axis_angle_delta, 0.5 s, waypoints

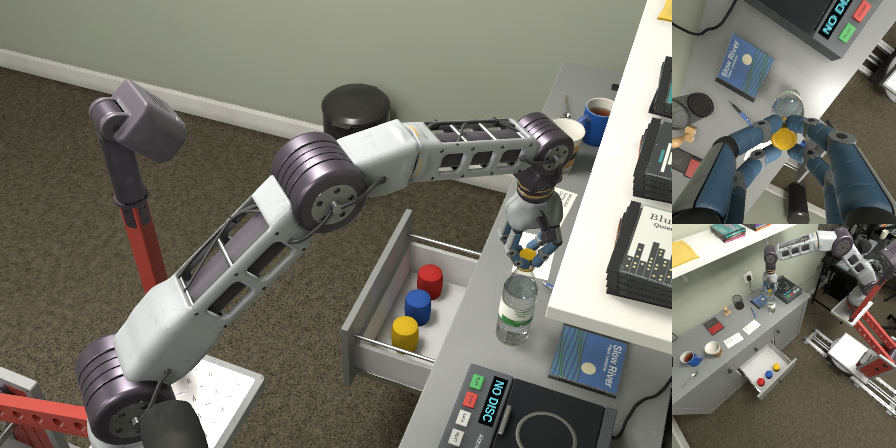R 760 537 688, 4 4 -100, -84 -54 -6, 3, tips 19 -9 146, 18 10 146, -18 11 146, -18 -11 146. Camera 883 -492 1724, -31 65 -69, 91 41 -3

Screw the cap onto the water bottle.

position: -0.1 -0.1 -0.4; rotation: -0.70 0.71 0.00 3.2; gripper: 0.0; thumb: -0.1 0.5 -0.2; index: 0.0 -0.8 -0.3; middle: 0.0 -0.9 -0.4; ring: 0.0 0.9 -0.4
